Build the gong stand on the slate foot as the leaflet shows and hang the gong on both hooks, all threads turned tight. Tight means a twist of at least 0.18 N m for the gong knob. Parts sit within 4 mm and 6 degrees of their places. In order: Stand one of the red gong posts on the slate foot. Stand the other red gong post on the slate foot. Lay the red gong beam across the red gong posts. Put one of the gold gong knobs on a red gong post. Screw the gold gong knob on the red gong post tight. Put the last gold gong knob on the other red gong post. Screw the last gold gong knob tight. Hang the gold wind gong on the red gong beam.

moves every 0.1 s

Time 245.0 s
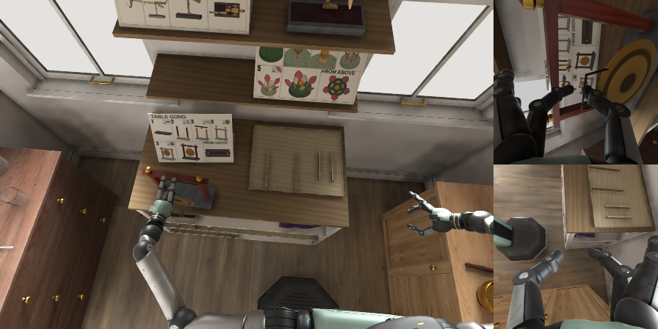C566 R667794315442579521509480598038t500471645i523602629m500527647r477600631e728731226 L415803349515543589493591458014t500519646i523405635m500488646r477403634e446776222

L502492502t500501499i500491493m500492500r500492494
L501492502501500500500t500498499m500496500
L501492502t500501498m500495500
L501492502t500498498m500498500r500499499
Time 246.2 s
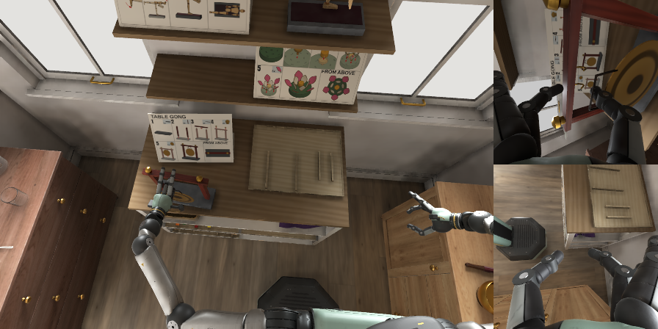C566 R667794315442579521509480598038t500471645i523602629m500527647r477600631e728731226 L416797354515542590493591459044t500533644i523398630m500472647r477397629e445773225

L502495501t500503500m500494500
L502495501m500496500
hold
hold
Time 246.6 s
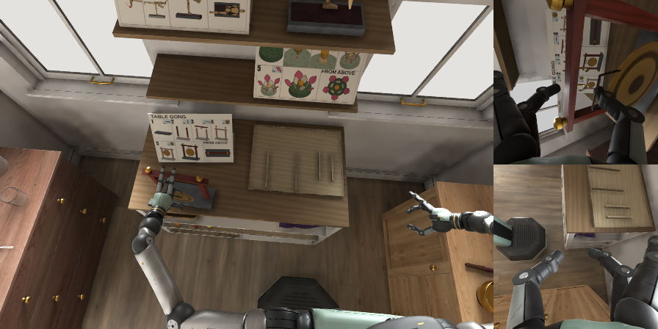C566 R667794315442579521509480598038t500471645i523602629m500527647r477600631e728731226 L416796354515542590493591459053t500538645i523398630m500468647r477397629e445773226

Lt500497500
Lt500496500
Lt500495500
Lt500494499
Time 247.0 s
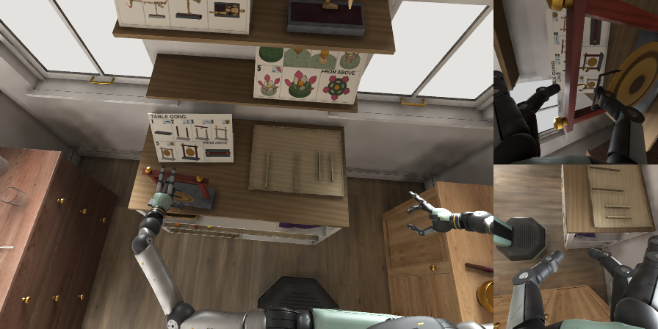C566 R667794315442579521509480598038t500471645i523602629m500527647r477600631e728731226 L416796354515542590493591459053t500538645i523398630m500467647r477397629e445773226

Lt500493499
Lt500493499
Lt500493499
hold
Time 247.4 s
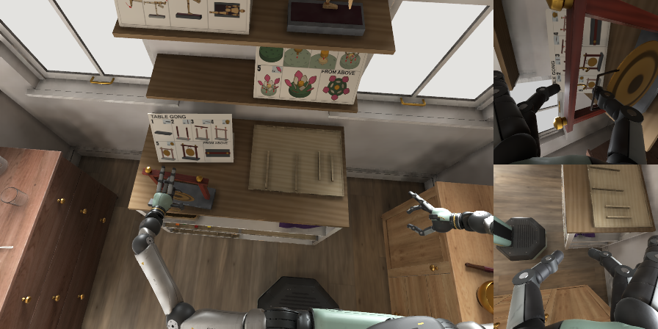C566 R667794315442579521509480598038t500471645i523602629m500527647r477600631e728731226 L416796354515542590493591459051t500536645i523398630m500467647r477397629e445773226

Lt500494499
hold
Lt500494500
hold
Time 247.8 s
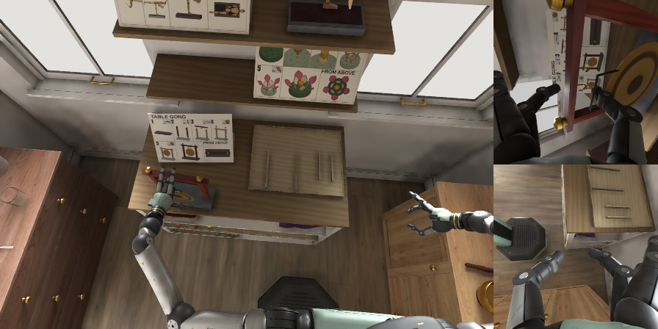C566 R667794315442579521509480598038t500471645i523602629m500527647r477600631e728731226 L416796354515542590493591459049t500534645i523398630m500467647r477397629e445773226

Lt500495500
hold
hold
Lt500497499
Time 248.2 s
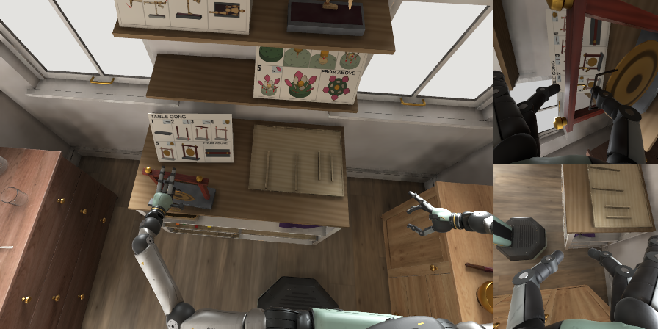C566 R667794315442579521509480598038t500471645i523602629m500527647r477600631e728731226 L416796354515542590493591459048t500533645i523398630m500467647r477397629e445773226

hold
hold
Lt500497499
hold
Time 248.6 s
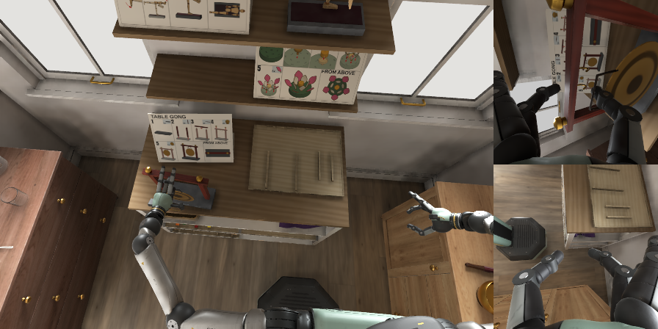C566 R667794315442579521509480598038t500471645i523602629m500527647r477600631e728731226 L416796354515542590493591459049t500534645i523398630m500467647r477397629e445773226

hold
hold
Lt500497500
hold
